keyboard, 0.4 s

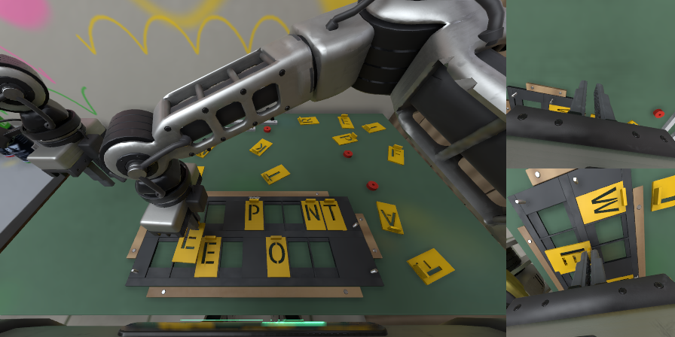R -123 335 141, 1 100 0, 6 0 100, 4. L -328 308 234, 0 100 0, 0 0 100, 14. Base. Head 0 50. Camera 397, 0 76 65, 100 0 0

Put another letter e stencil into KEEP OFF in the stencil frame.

R> a15 f25 s15 q3 x4
